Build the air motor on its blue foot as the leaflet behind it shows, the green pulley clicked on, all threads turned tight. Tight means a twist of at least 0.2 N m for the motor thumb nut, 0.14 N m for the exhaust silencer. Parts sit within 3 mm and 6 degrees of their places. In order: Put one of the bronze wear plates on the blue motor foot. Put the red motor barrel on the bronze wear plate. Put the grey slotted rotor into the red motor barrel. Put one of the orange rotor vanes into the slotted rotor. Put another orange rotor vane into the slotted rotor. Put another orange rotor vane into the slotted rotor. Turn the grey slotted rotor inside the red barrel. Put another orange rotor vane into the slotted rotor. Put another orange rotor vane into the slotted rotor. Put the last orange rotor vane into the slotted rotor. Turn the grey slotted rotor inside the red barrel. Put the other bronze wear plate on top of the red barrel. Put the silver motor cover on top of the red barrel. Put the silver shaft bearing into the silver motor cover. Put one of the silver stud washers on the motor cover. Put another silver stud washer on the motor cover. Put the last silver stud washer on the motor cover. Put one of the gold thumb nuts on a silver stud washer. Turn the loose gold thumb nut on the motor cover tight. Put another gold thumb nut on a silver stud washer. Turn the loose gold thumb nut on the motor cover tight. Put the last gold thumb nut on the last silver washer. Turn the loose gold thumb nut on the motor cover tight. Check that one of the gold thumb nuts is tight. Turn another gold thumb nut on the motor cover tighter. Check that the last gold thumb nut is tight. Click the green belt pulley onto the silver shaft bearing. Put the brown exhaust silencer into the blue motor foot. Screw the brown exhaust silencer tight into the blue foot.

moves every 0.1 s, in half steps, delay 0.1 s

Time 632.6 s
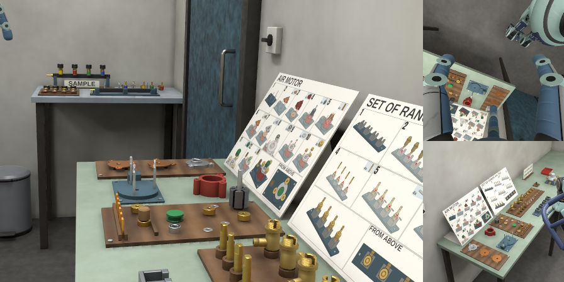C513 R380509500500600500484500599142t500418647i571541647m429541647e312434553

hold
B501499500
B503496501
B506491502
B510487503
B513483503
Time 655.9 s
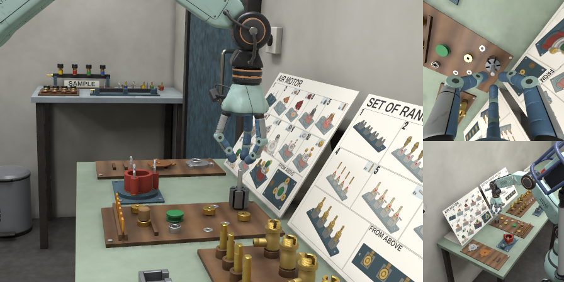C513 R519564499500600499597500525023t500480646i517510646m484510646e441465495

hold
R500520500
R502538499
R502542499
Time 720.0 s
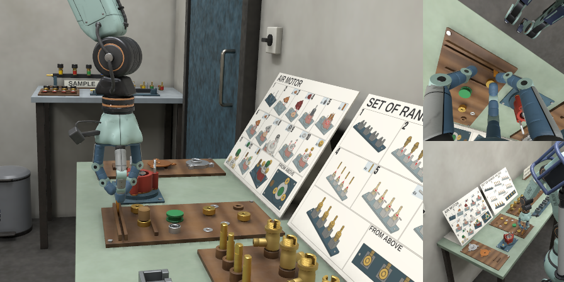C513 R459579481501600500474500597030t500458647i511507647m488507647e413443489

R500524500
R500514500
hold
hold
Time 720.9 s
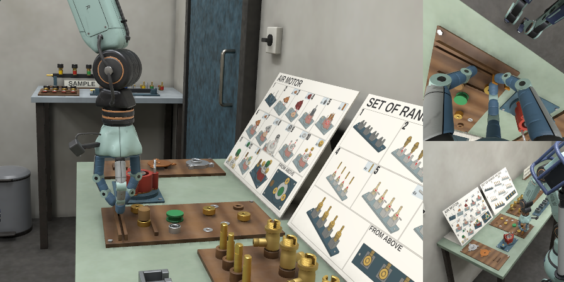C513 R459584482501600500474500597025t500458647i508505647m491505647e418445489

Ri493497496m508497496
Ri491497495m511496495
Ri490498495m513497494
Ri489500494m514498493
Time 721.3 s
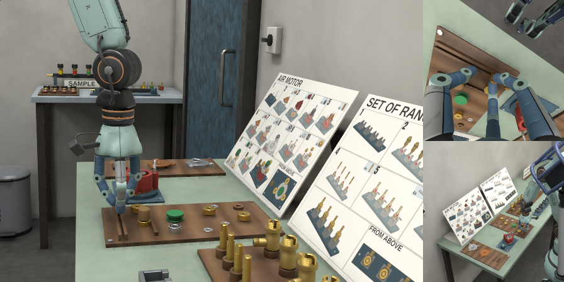C513 R459584482501600500474500597022t500459647i508502646m493502646e417445489

Ri487501494m514500493
hold
hold
R500486500
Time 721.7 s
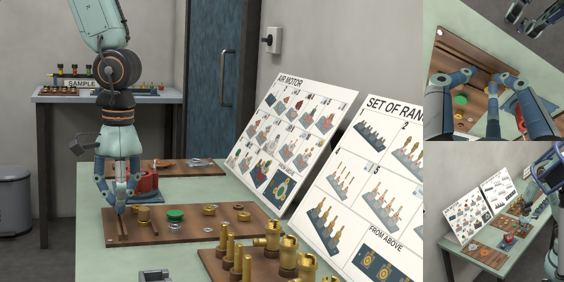C513 R459584482501600500474500597022t500459647i508503646m494503646e417445489

R500468500
R499446503501498502500
R502428508501492502500
R505416523504482500500
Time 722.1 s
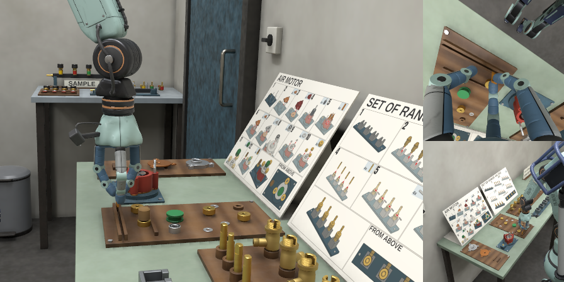C513 R459577482500600500474500596022t500459647i508503646m494503646e412442489

R508416544508474502500
R514436569509466504500
R520460591511462503500
R522484601511466503500
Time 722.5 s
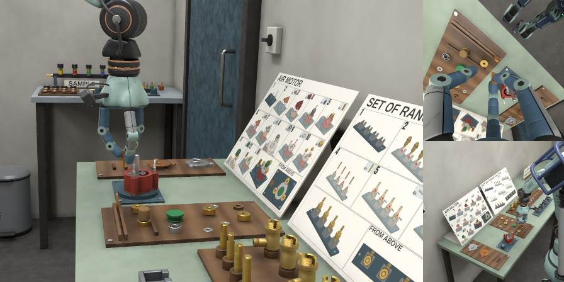C513 R460560491499600504456496590022t500459647i508503646m494503646e399437491

R520498598509472504500
R518508583507480503500
R514518562504490500500
R506536534
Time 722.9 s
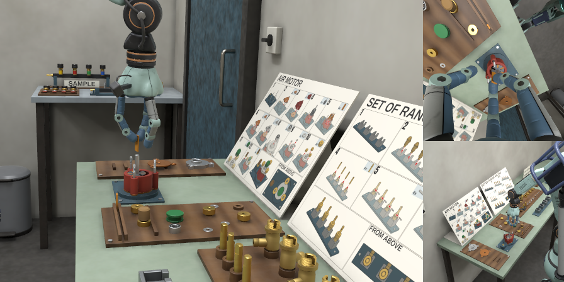C513 R465559511495599509438490578022t500459647i508503646m494503646e403439495

R502550511
R500550500
R501540497
R500522500500500500500
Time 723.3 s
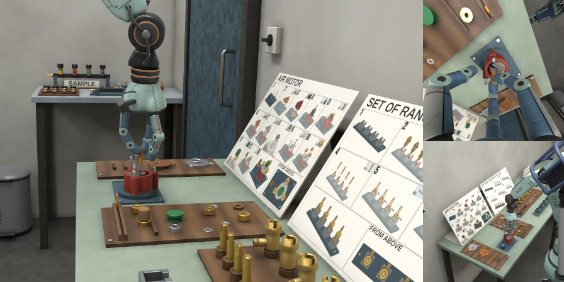C513 R465568516496599510437489577022t500459647i508503646m494503646e410442497

R500506500
hold
hold
R500506500497500499500
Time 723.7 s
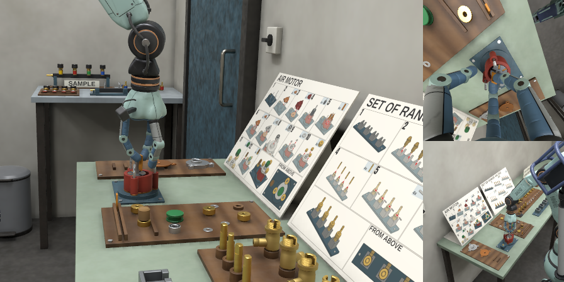C513 R466571516496599510437489577022t500459647i508503646m494503646e413443498

R499512498494502501500
hold
R502502499
hold
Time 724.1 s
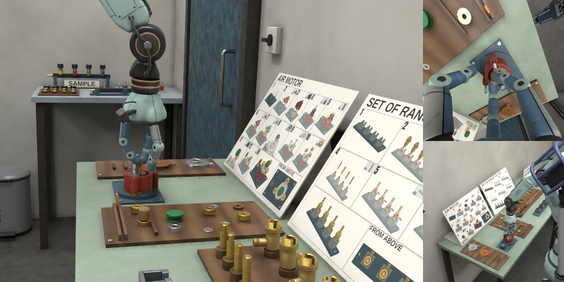C513 R465572515495600507438491578022t500459647i508503646m494503646e414444498

hold
R501502502
R501504502
R500506500
R500508500
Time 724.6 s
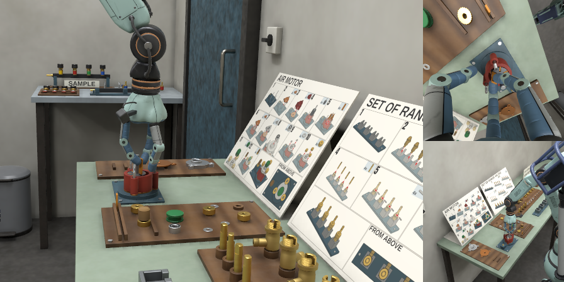C513 R466573515495600507438491578022t500459647i508503646m494503646e414444499

hold
R500502500
hold
hold
R500508500
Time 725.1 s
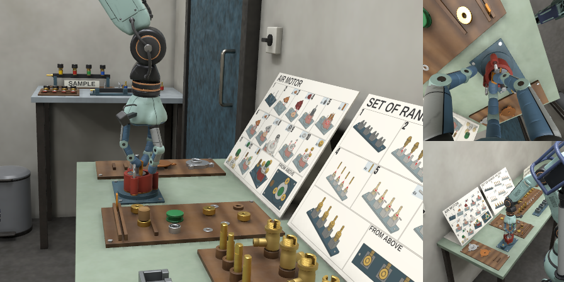C513 R466574515495600507438491578022t500459647i508503646m494503646e415445499

R500516500
R500520500
R500518500
R500512500
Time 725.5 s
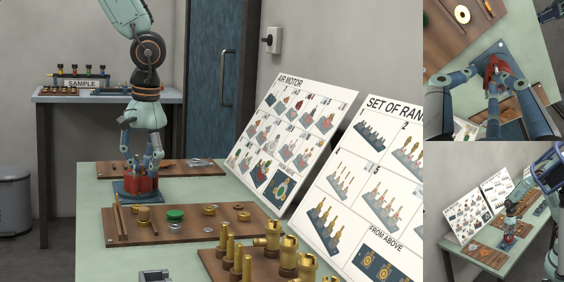C513 R466576515495600507438491578022t500459647i508503646m494503646e417446499

hold
hold
hold
Ri506503500m494503500
hold
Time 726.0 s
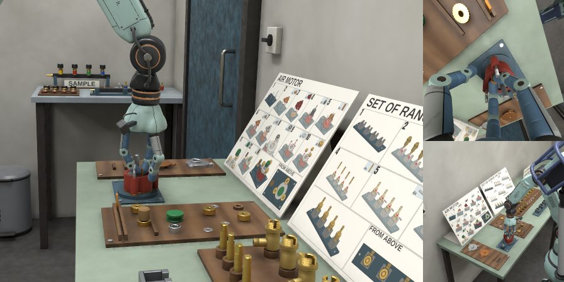C513 R466578515495600507438491578022t500459647i508503646m494503646e418446499

Ri506503500m494503500
Ri505503500m495503500
Ri500501501m499501501
hold
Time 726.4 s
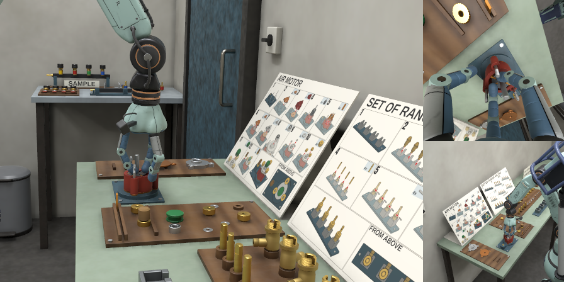C513 R466578515495600507438491578032t500459647i514507646m487507646e418446499

hold
Ri498500500m501500500
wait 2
R500480500
R500458500
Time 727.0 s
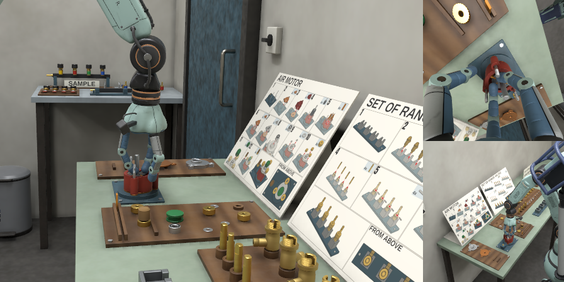C513 R466578515495600507438491578031t500458647i512507647m488507647e418446499

R499444498
R497442495500508500500
R492458479497534499500
R487478463497564499500
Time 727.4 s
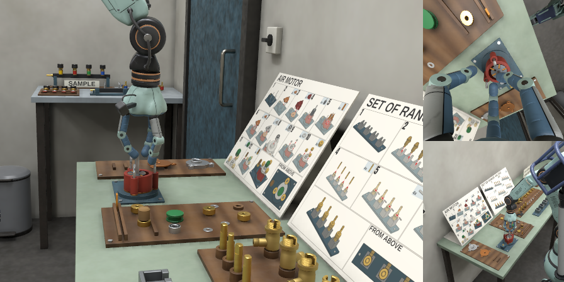C513 R466567515496600508440491579031t500458647i512507647m488507647e410442497

R485488460497586499500
R486494466498598501500
R488498470498602501500
R490500473497602499500
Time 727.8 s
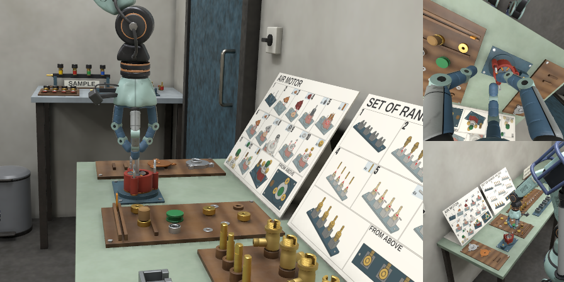C513 R463564507501600507495493600031t500458647i512507647m488507647e403439494

R492500475496602500500
R490500476497604502500
R491502477499602503500
R492504479499600503500
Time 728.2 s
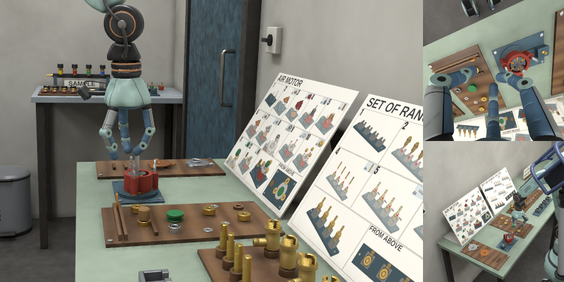C513 R461564501504600503567495574031t500458647i512507647m488507647e399438493

R494506478499602503500
R494508478499602503500
R492510479499604503500
R492514479501602502500
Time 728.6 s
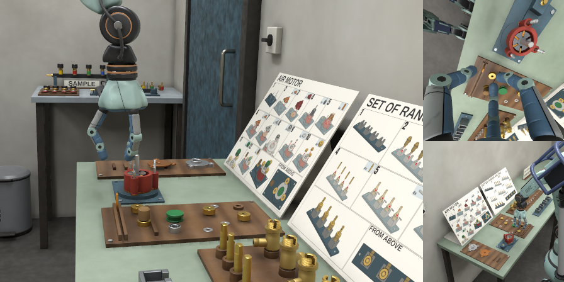C513 R459565496503600500600497508031t500458647i512507647m488507647e399438493

R493518481501602502500
R493524481501604502500
R495530484501604502500
R496536486503598501500
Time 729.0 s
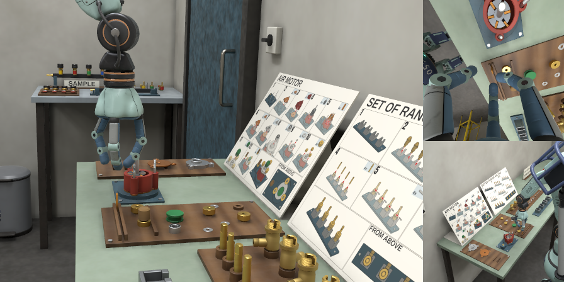C513 R457569492501600499577498436031t500458647i512507647m488507647e402439492

R496540490503574501500
R499536494500546500500
R499524498500524500500
hold
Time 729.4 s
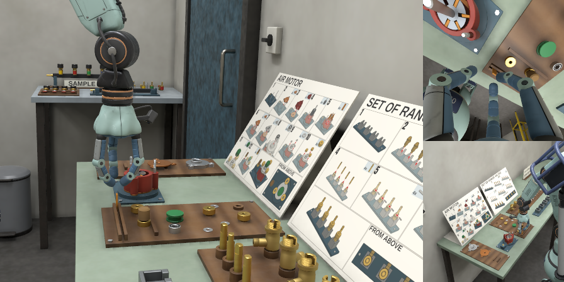C513 R457577490500600499530500405031t500458647i512507647m488507647e410441492

hold
hold
R498514501
R497526502
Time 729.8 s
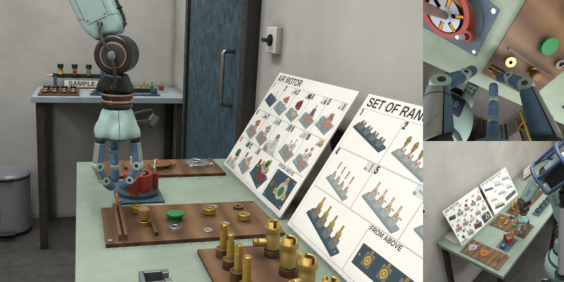C513 R456578490500600500527500404031t500458647i512507647m488507647e411442492

R498528501
R500524500
R500516500
hold
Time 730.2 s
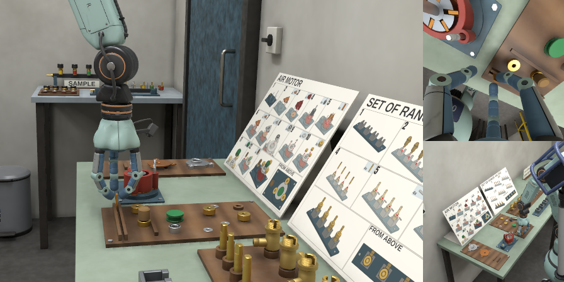C513 R456583490500600500527500404031t500458647i512507647m488507647e416444492

hold
hold
Ri493496499m507496499
hold
hold
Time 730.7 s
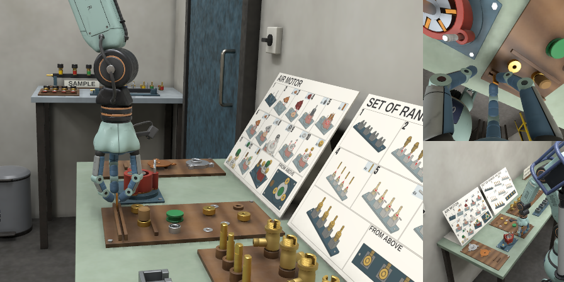C513 R456584490500600500527500404029t500458647i511506647m489506647e416445492

Ri495497498m505498498
Ri493497496m507497496
Ri491497495m510497495
Ri490498494m512497494
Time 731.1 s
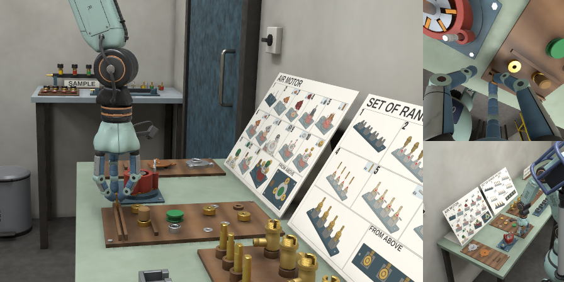C513 R456584490500600500527500404023t500459647i508503647m492503647e416445492

Ri488499494m513498493
Ri487500493m514499492
hold
hold
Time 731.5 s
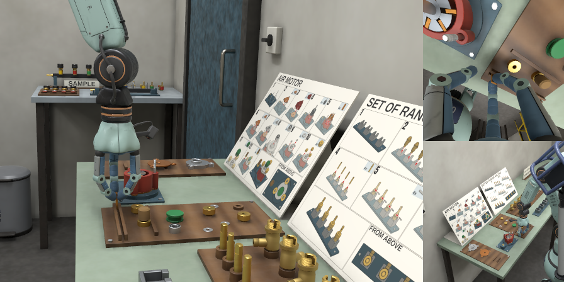C513 R456584490500600500527500404022t500459647i507502646m493502646e416445492

R500484500
R500466500
R501440502499504498500
R501420506497510499500
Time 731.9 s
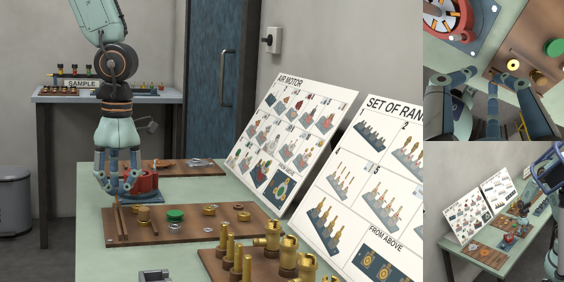C513 R456580490500600500527500404022t500459647i508503646m493502645e413443492

R504404518494524501500
R506400534491536505500
R514408557490544506500
R519432577488548507500
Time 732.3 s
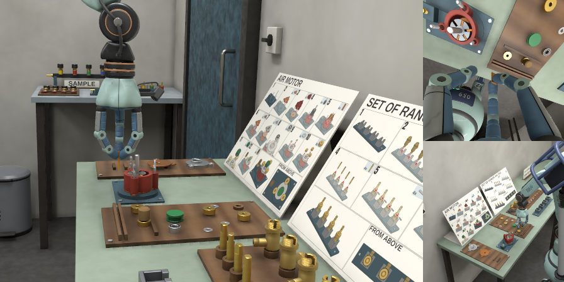C513 R457561494499600496511496401022t500459647i508503646m493502645e397437493

R526464596490548506500
R529492604493542507500
R525506595494528506500
R519514573498516504500
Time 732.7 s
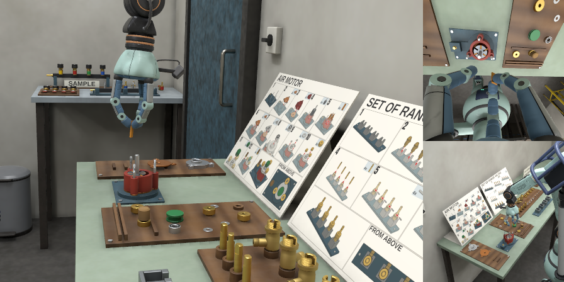C513 R462551513492599489477487404022t500459647i508503646m493502645e401438497

R510530543501508502500
R505548516
R502562503
R500566500
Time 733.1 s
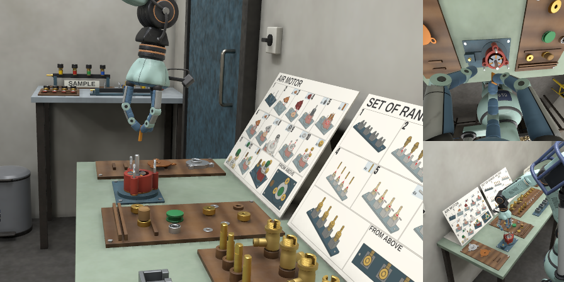C513 R464557524489599488470485406022t500459647i508503646m493502645e409442503

R500560500
R500548500
R500526500
hold
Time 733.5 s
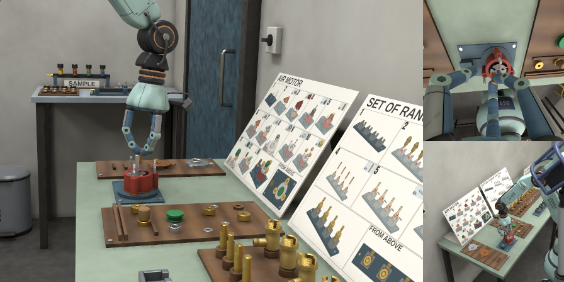C513 R465570524489599489470486406022t500459647i508503646m493502645e416446506

hold
hold
R499504498499504491500
R497508499501506486500
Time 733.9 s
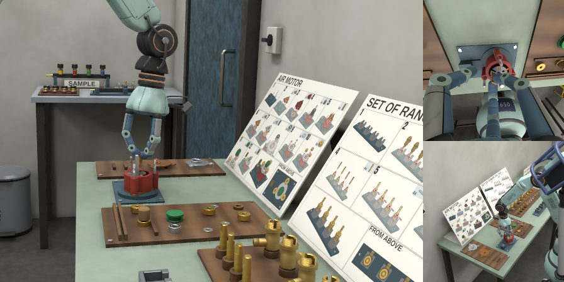C513 R465571524489599489470486406022t500459647i508503646m493502645e417447506

R496506500501504490500
R498502501500502496500
hold
hold
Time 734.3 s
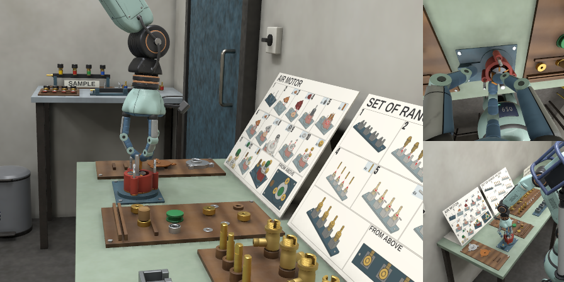C513 R464572524496599489466488407022t500459647i508503646m493502645e415446506

R502502499
R502504499
R502508499
R500508500
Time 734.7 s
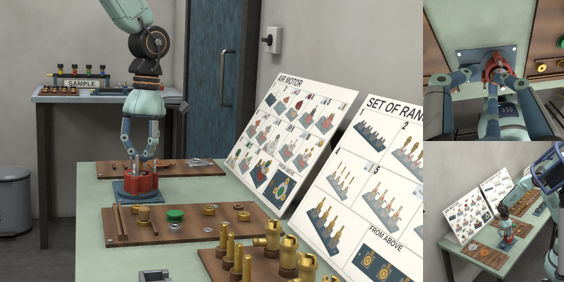C513 R465573524496599489466488407022t500459647i508503646m493502645e415446506

R500506500
hold
hold
R500498500499500503500
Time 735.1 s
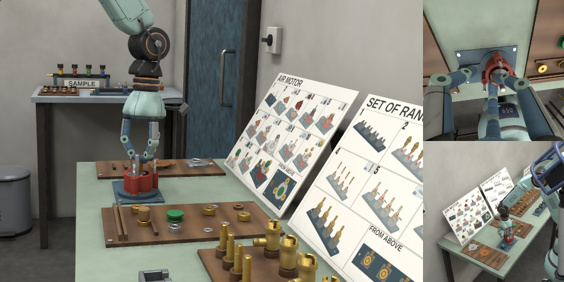C513 R465574524497599489466488407022t500459647i507503645m494502645e416446506

R500494500
hold
R500498500500502500500
hold
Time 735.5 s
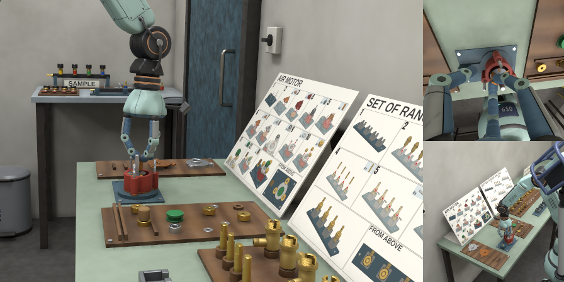C513 R465573524495599489466488407022t500459647i508503645m493502645e415446506

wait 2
R498502501
R498506501
R500508500
R500506500
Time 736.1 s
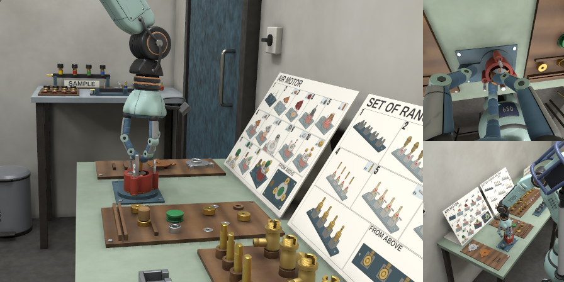C513 R464573524495599489466488407022t500459647i508503645m493502645e416446506

hold
hold
hold
R500502500
R500506500
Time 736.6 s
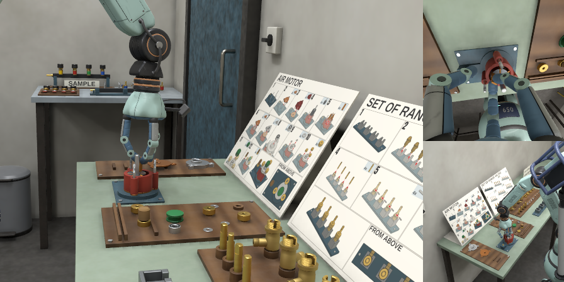C513 R464574524495599489466488407022t500459647i508503645m493502645e416447507

R500508500
R500506500
hold
hold
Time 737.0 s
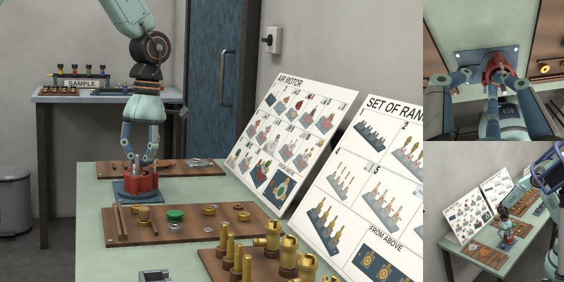C513 R464575524495599489466488407022t500459647i508503645m493502645e417447507

hold
Ri506503500m494503500
hold
Ri506503500m494503500
Ri505503500m495503500
Ri501502501m499502501
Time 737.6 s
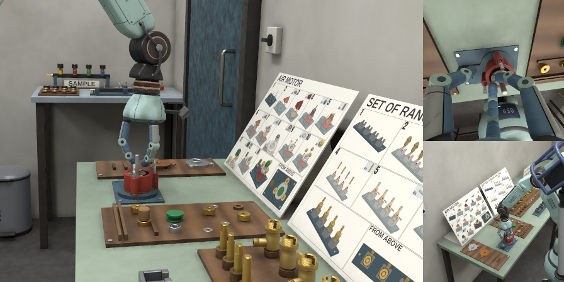C513 R464575524495599489466488407029t500459647i512505645m489505645e417447507

Ri499501502
Ri498500502m502500502
Ri498499500
hold
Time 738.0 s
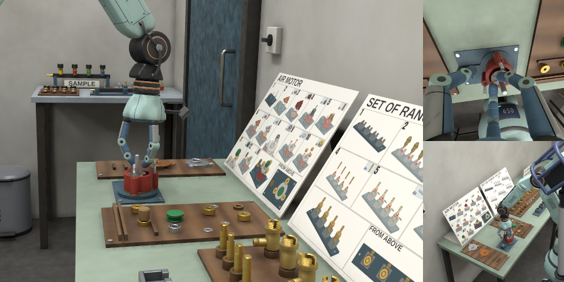C513 R464575524495599489466488407032t500458647i514507647m487507646e417447507

hold
R500482500t500506500i506504500m494504500
R500462500500498500500t500512500
R500452500500488500500t500513500
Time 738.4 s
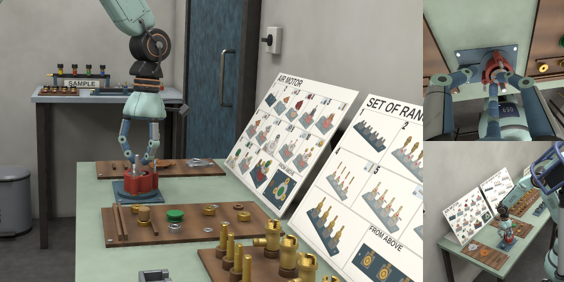C513 R464573524495599489466488407032t500462647i515508646m486508647e416446506

R499452498503472501500t500513500
R498462497507444500500t500502499i498499499m502499499
R496478493509418499500t500507497i489494495m511494495
R495488489510406501500t500504499i497498499m503498499
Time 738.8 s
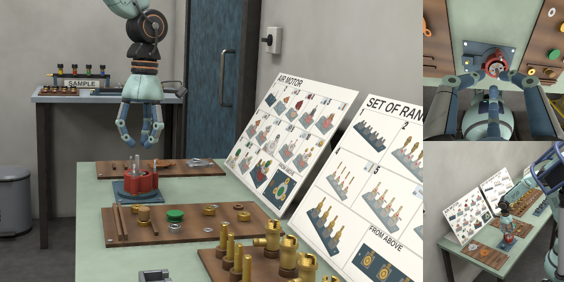C513 R464564523499600491496491400027t500474646i517510646m484510646e409442503

R494492487509406504500t500511497i491495496m508495495
R494498483509416504500t500515494i486492491m513492491
R493506481507428503500t500499502i507504503m493504503
R494524487504458502500t500494504
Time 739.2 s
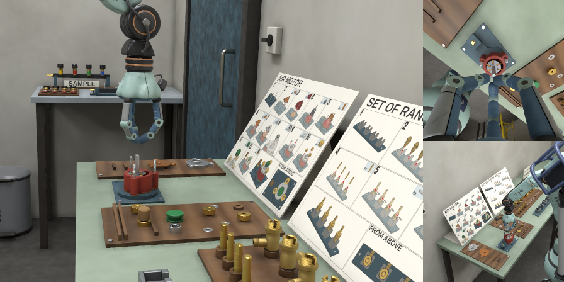C513 R463563520500600498558498419001t500488642i506502640m494503640e405440500

R498544497501484502500
R500548500
R500538500
R500520500
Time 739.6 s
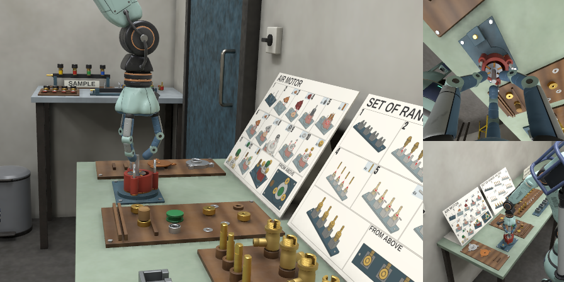C513 R462571519500600499569500427025t500479647i518510647m482510647e409442501

R500508500
hold
hold
Rt500505500i495498500m505497500
hold
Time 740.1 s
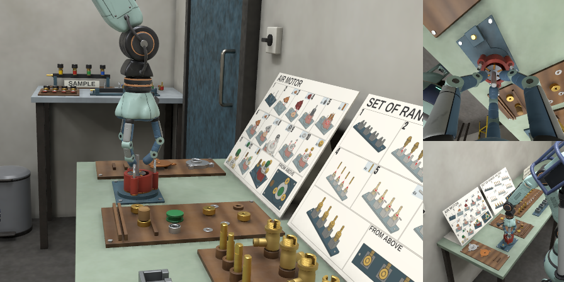C513 R462573519500600499569500427026t500479647i518510647m482510647e411443501

Rt500505500i495497500m505497500
Rt500505500i495497500m505497500
Rt500505500i495497500m505497500
Rt500505500i495497500m505497500
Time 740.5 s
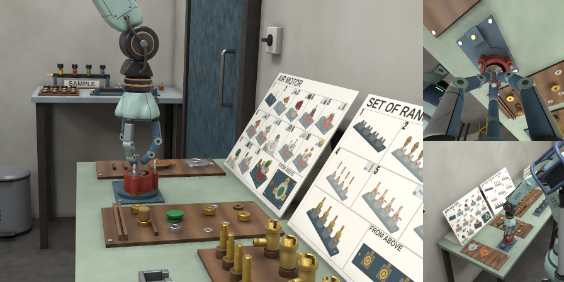C513 R462573519500600499568500427012t500486647i512507647m488507647e411443501

Rt500505500i495497500
Rt500501500i498499499m503498499
Rt500506496i491495494m510494494
Rt500512493i484491489m517490489
Rt500515491i480488486m521488485
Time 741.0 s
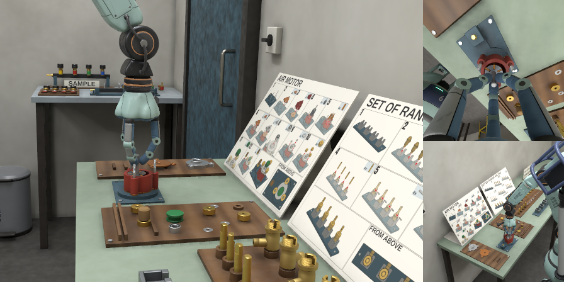C513 R462573519500600499568500427006t500489647i510506647m490506648e411443501

Ri481489487m520489486
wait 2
R500498500500504500500
R500498500500508500500
R500498500500508500500
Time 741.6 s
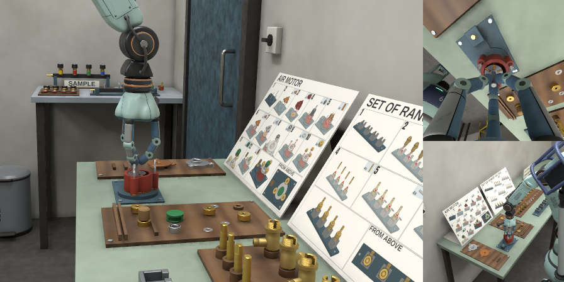C513 R462573519500600499568500426004t500490646i509505647m491505647e411443501

R500498500500508500500
R500498500500508500500
R500498500500508500500
R500498500500508500500
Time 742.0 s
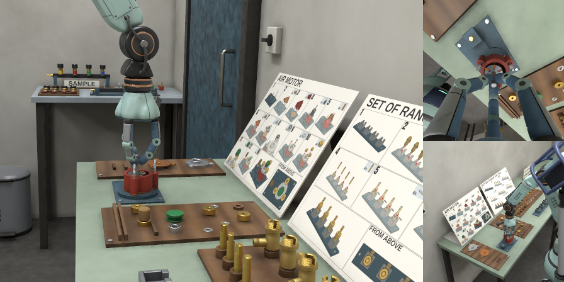C513 R462573519500600499563499422004t500490646i509505647m491505647e412443501

R500498500500508500500
R500498500500508500500
R500498500500508500500
R500498500500510500500
